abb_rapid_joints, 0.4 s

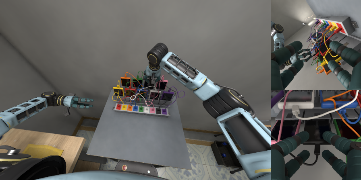R joints 75 13 -64 79 53 -97 -35, 588 -35 233, 35 0 -94, 0 100 0, 21, tips 18 -18 131, 19 19 131, -19 18 131, -19 -19 131. L joints 10 76 -34 78 160 -82 -152, 404 332 150, 11 -97 -21, 58 24 -78, 42, tips 19 29 131, 19 -29 131, -19 -30 131, -19 29 131. Torso joints 746. Base. Camera 132 12 624, 66 8 -75, 13 -99 0
T_ROB_R: MoveAbsJ [75.0,13.3,-64.3,79.1,52.8,-96.8,-34.8], vmax, fine, tool0;
T_ROB_R: g_MoveTo 20.5;
T_ROB_R: Set_thumb [18.4,-18.1,131.1];
T_ROB_R: Set_index [18.6,18.6,131.1];
T_ROB_R: Set_middle [-18.6,18.3,131.0];
T_ROB_R: Set_ring [-18.6,-18.8,131.3];
T_ROB_L: MoveAbsJ [10.0,75.6,-34.4,77.9,159.9,-82.4,-152.2], vmax, fine, tool0;
T_ROB_L: g_MoveTo 42.4;
T_ROB_L: Set_thumb [19.0,29.3,131.1];
T_ROB_L: Set_index [18.6,-29.3,131.1];
T_ROB_L: Set_middle [-18.6,-29.6,131.2];
T_ROB_L: Set_ring [-18.6,29.3,131.0];
Set_torso [746.2];
Set_base [0.0,0.0,0.0];

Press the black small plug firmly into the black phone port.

T_ROB_R: MoveAbsJ [75.4,12.0,-64.5,75.8,52.5,-95.5,-36.3], vmax, fine, tool0;
T_ROB_R: Set_thumb [18.4,-17.7,131.1];
T_ROB_R: Set_index [18.6,18.2,131.1];
T_ROB_R: Set_middle [-18.6,18.5,131.0];
T_ROB_R: Set_ring [-18.6,-18.5,131.2];
T_ROB_L: g_MoveTo 42.8;
T_ROB_L: Set_thumb [19.0,29.5,131.2];
T_ROB_L: Set_index [18.6,-29.5,131.2];
T_ROB_L: Set_middle [-18.6,-29.7,131.1];
T_ROB_L: Set_ring [-18.6,29.8,130.9];
